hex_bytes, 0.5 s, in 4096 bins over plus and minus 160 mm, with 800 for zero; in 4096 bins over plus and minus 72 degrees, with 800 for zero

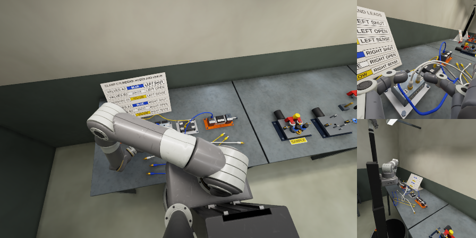R -142 845 369, 65 16 75, 76 -9 -64, 32, tips 0 -30 158, 30 125 157, 0 25 160, -30 125 157. Base. Head -7 62. Camera 981, 0 88 47, 100 0 0

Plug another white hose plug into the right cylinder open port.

D83A918625A1703891D1980081E7FF800800800800800800800800800800800800800800
